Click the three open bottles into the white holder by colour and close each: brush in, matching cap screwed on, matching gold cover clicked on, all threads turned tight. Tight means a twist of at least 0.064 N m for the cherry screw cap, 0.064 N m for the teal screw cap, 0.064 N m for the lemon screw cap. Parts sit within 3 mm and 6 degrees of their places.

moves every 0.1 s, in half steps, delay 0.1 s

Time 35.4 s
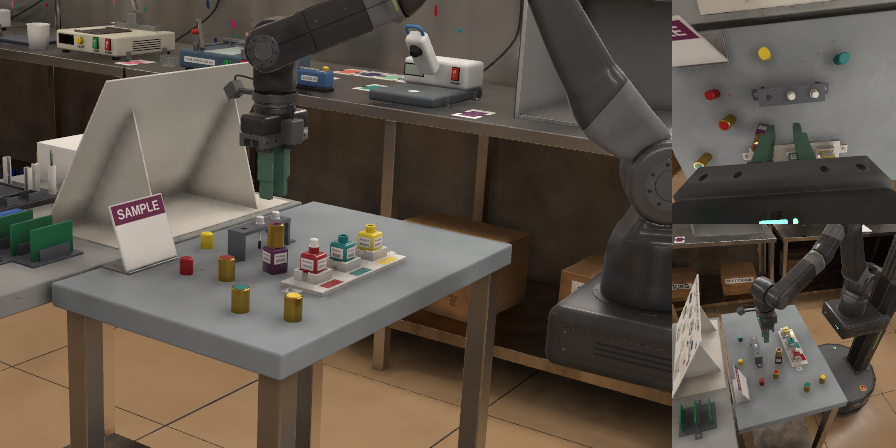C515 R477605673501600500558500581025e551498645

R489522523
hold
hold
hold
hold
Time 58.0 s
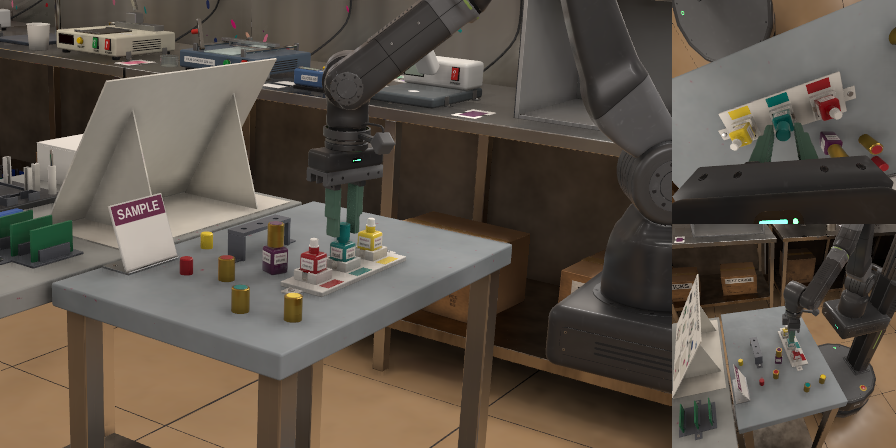C515 R506614656500600500431500427028e566487637

R502500499500390500500
R502498499500388500500
R502498499500388500500
R503498501500388500500
R503500501500388500500
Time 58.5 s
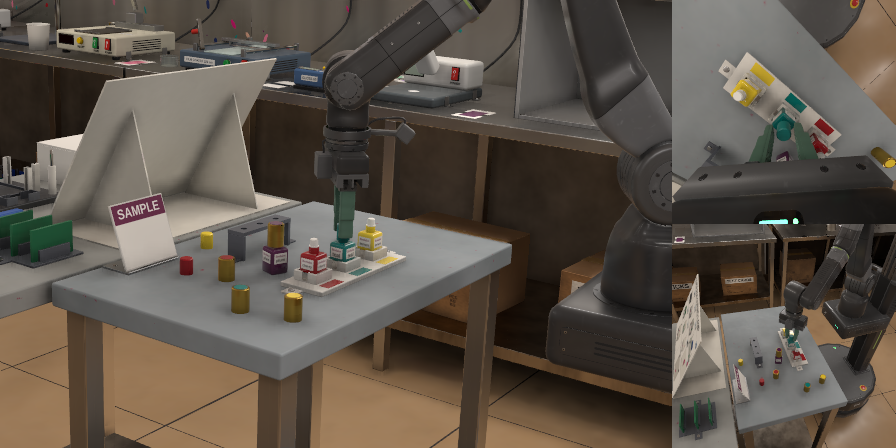C515 R506614656500600500528500404028e566487637

R502498499500388500500
R502498499500388500500
R502498499500388500500
R503500501500388500500
R503500501500388500500
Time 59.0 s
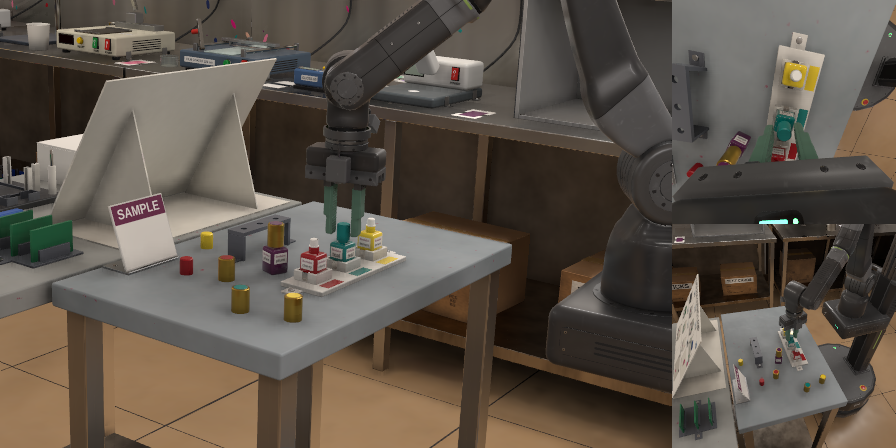C515 R506614656500600500597500476028e566487637

R503498501500388500500
R502498499498388501500
R502498499498390501500
R503498501500390500500
R502498499501398502486
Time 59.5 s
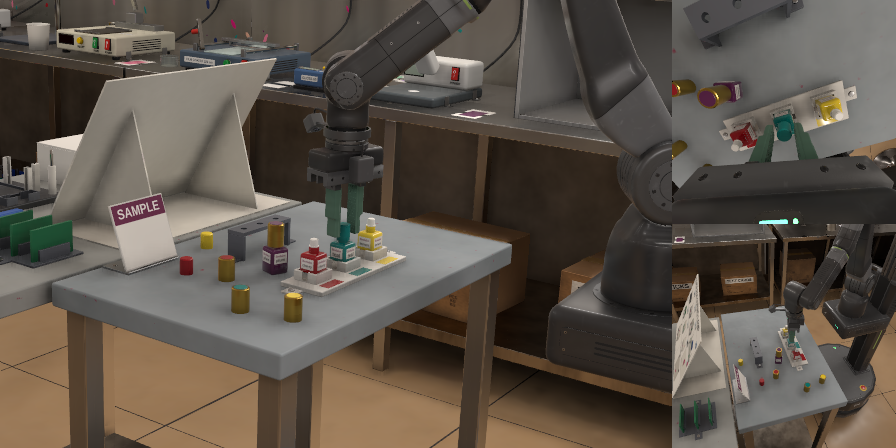C515 R506614656500600500569500572028e565487637

R502500499500436500500
R502500499500474500500
hold
hold
hold
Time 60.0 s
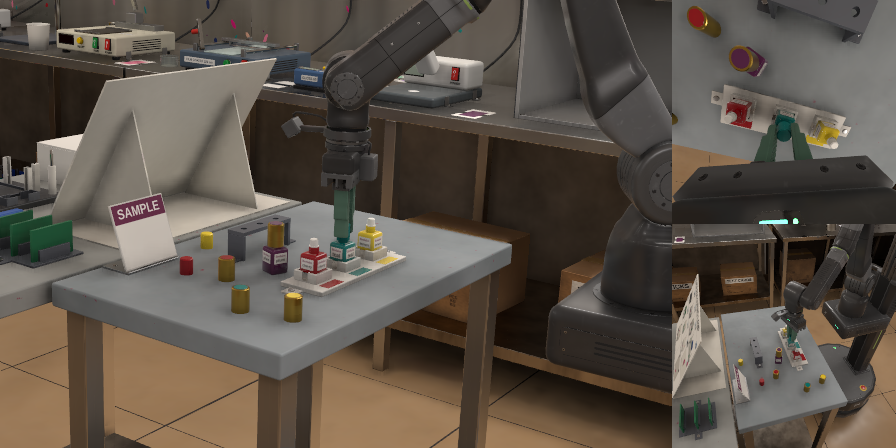C515 R506614656500600500525500597019e565487637

R502498499500502500494
hold
hold
R502498499500546500500
R502500499500592500500
R502500499500610500500
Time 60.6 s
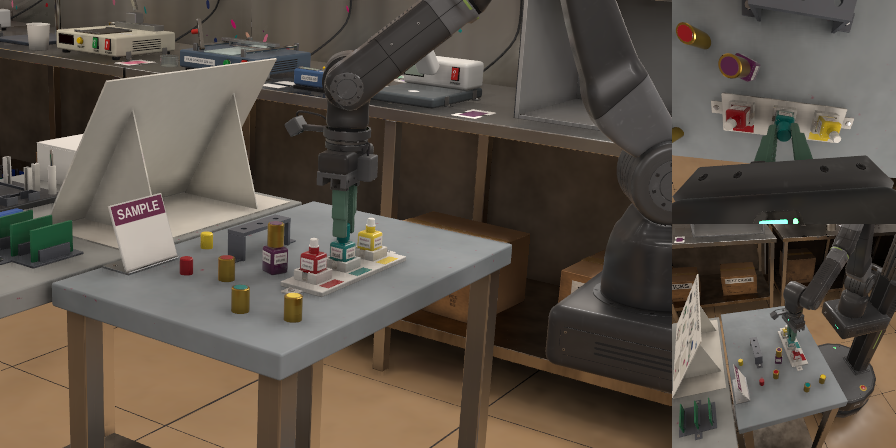C515 R506614656500600500548500588019e565487637

R502500499500612500500
R502500499500612500500
R502500499500612500500
R502500499500612500500
R502500499500612500500
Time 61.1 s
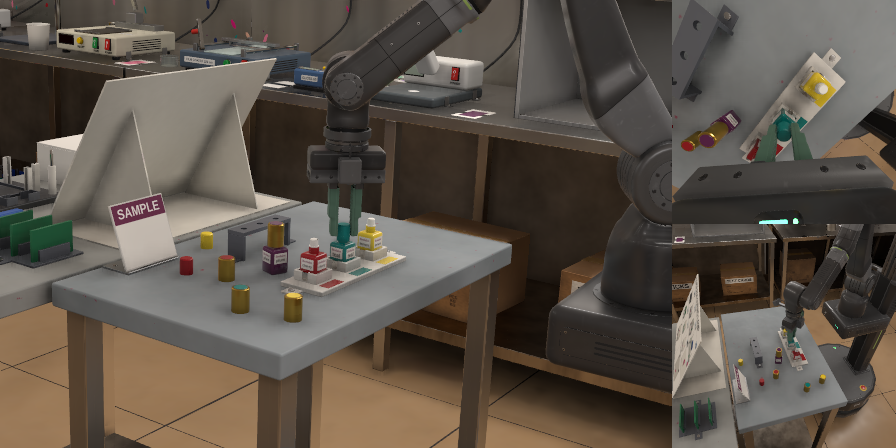C515 R506614656500600500600500503019e565487637

R502500499500612500500
R502498499500612500500
R502498499500612500500
R500500500500612500500
R500500500500610500500
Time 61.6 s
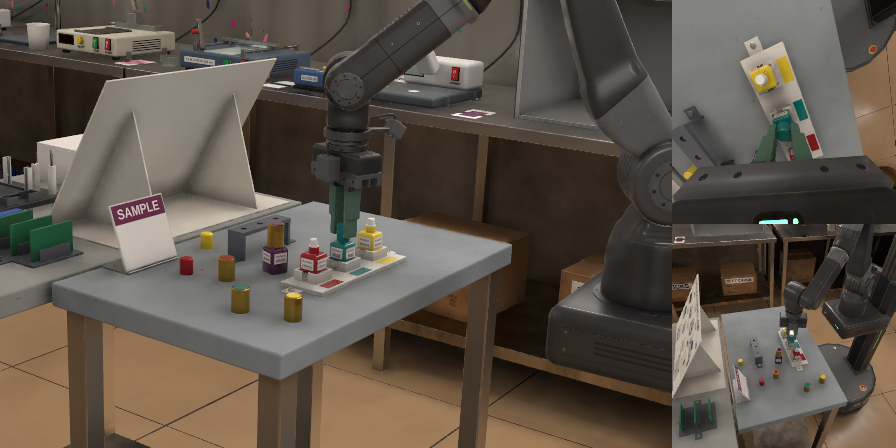C515 R506614656500600500552500415019e565487637

R500500500500610500500
R502500499500612500500
R502498499500612500500
R502498499500612500500
R502500499500612500500
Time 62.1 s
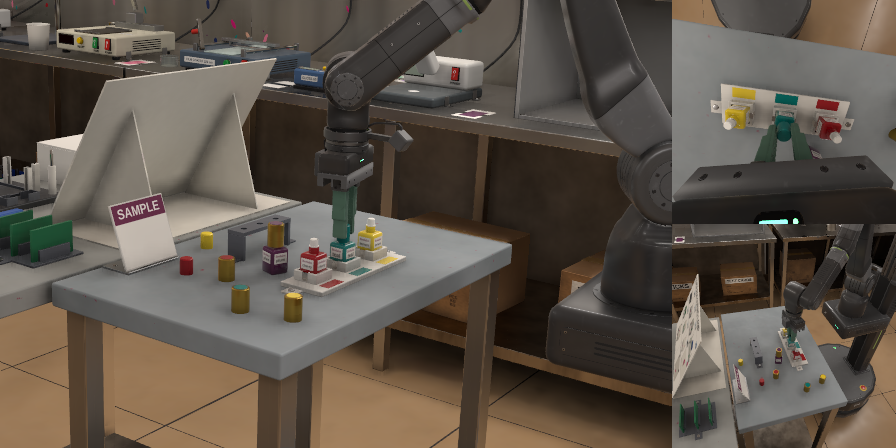C515 R506614656500600500453500412019e565487637

R502500499500612500500
R502500499500612500500
R502500499500612500500
R502498499500612500500
R502498499500612500500
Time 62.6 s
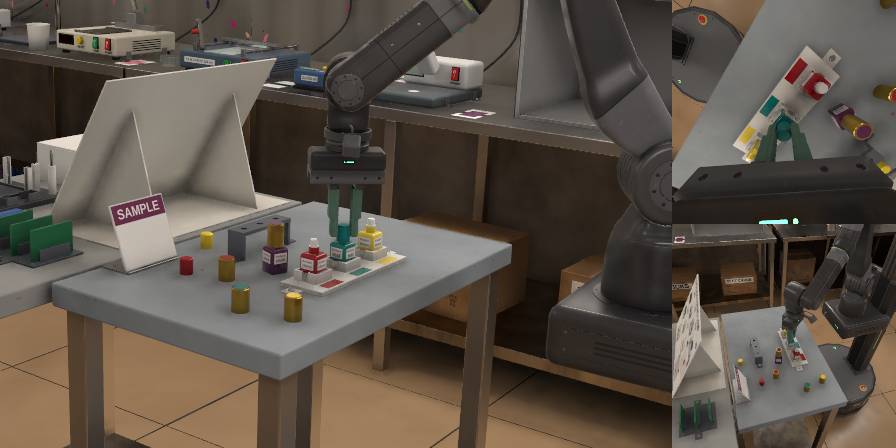C515 R506614656500600500400500497019e565487637

R502500499500612500500
R502500499500612500500
R502500499500612500500
R502500499500610500500
R502498499500602500510
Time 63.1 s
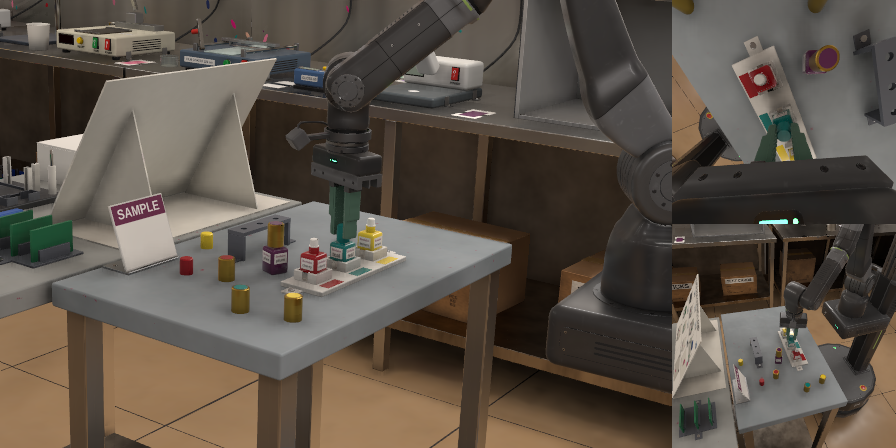C515 R506614656500600500447500585019e565487637

R502498499500566500509
hold
R502498499500504500500
hold
hold
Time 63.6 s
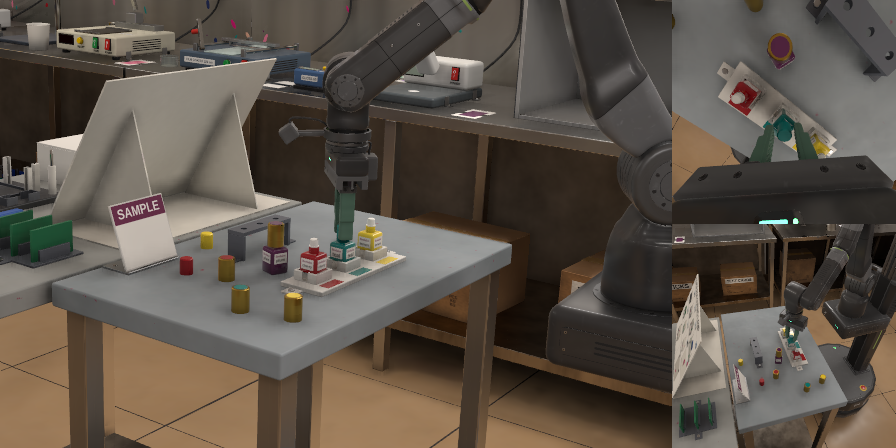C515 R506614656500600500484500599028e565487637

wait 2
R503500501500454500500
R503500501500408500500
R502498499498390501500
R502498499498388501500
R501498502500388500500
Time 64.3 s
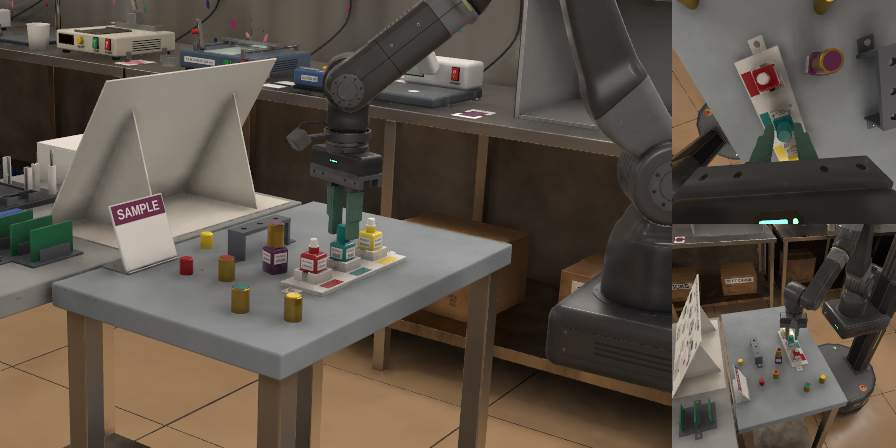C515 R506614656500600500428500569028e565487637

R501498502500388500500
R502498499500388500500
R502500499500388500500
R502500499500390500500
R503498501500398500486
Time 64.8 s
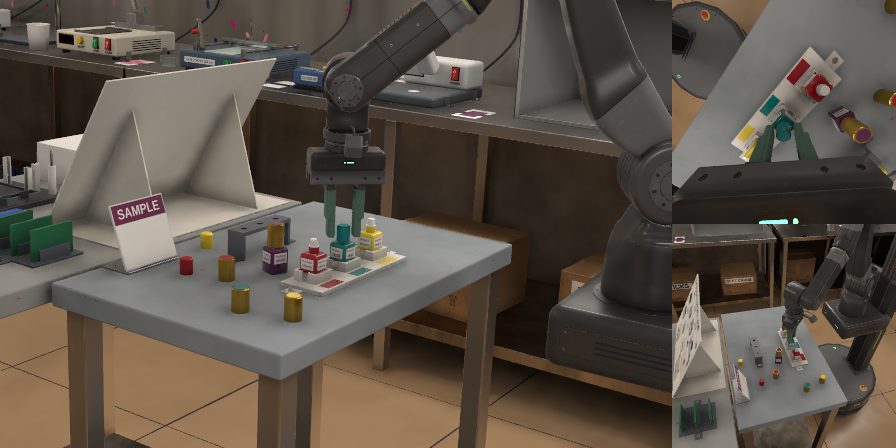C515 R506615656500600500404500472028e565487637

R503498501500434500500
hold
R502498499500496500500
R502498499
hold
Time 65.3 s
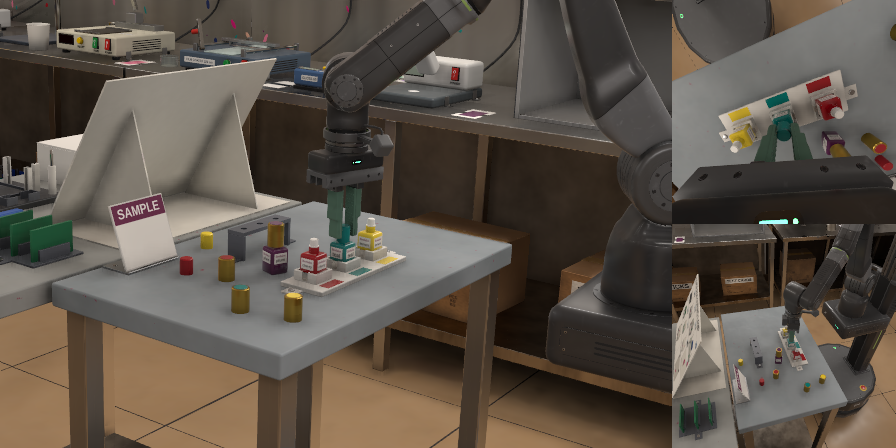C515 R506615656500600500422500437019e565487637

hold
R502498499498500501494
hold
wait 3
R502498499500546500500
R502500499500594500500
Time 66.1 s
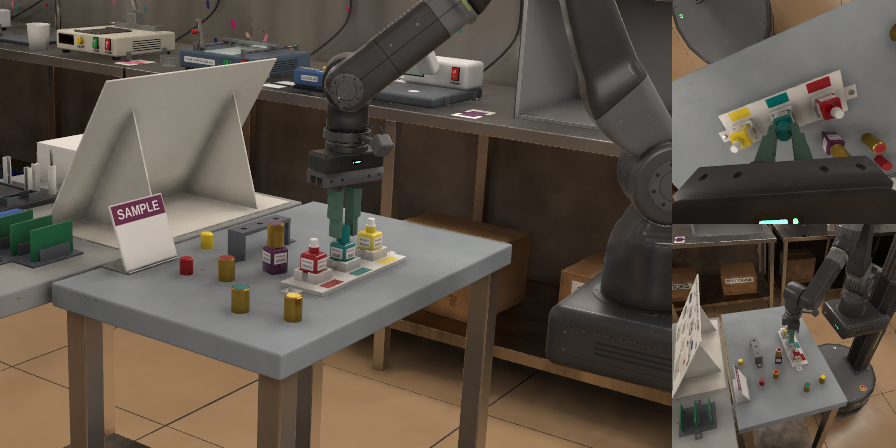C515 R506615656500600500420500440019e565487637

R502500499500610500500
R502500499500610500500
R502500499500612500500
R502498499500612500500
R502498499500612500500
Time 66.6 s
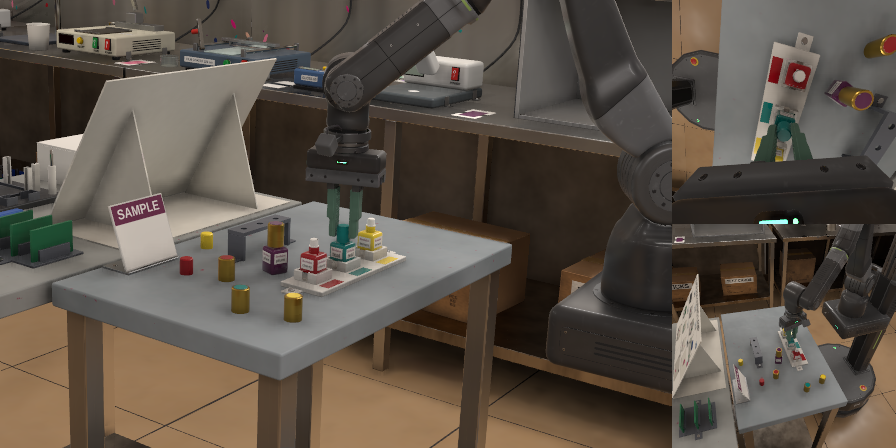C515 R506615656500600500407500537020e565487637

R502498499500614500500
R500500500500612500500
R502500499500604500511
R502498499500566500500
R502498499500526500500
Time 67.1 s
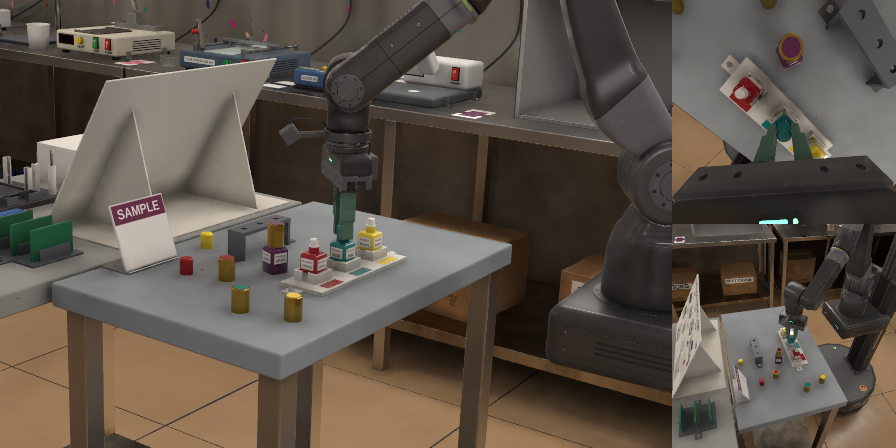C515 R506615656500600500479500598020e565487637

hold
hold
hold
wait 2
R503484501500456500505
R501468502500412500500
